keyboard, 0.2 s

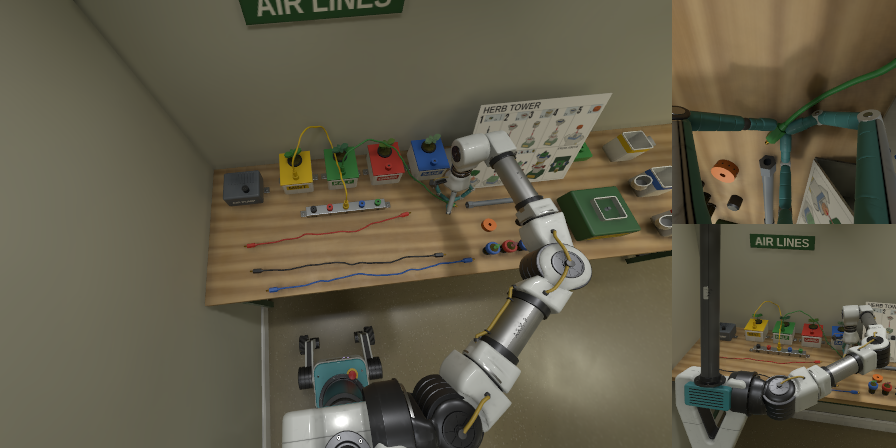R 420 867 404, 17 98 -13, 34 7 94, 8, tips 0 -16 166, 7 5 164, -5 5 166. Base. Camera 848, 0 93 36, 100 0 0

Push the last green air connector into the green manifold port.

> a1 r17 x8 thumb 0 -3 2 index 3 2 3 middle -3 1 2
